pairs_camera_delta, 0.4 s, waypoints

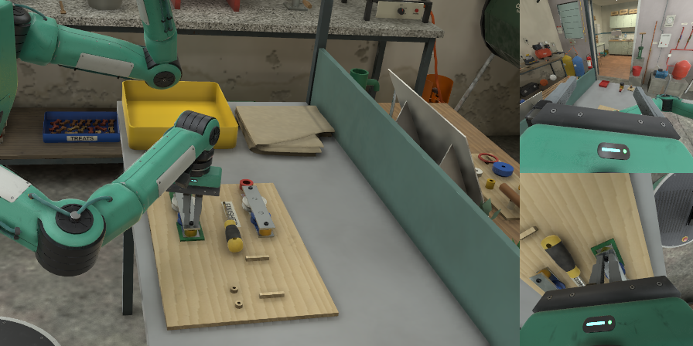R -147 97 1407, -10 88 47, -100 -9 -4, 9. L -140 -389 1284, 57 50 -65, -82 38 -43, 110. Camera 1665, 11 -87 -48

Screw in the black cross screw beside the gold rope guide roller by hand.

R: position x=-2 y=+2 z=+0 rotation rx=-0.3 ry=+2.2 rz=+1.7 grip=+15 | L: position x=+0 y=+0 z=-1 rotation rx=+0.1 ry=+0.1 rz=-0.1
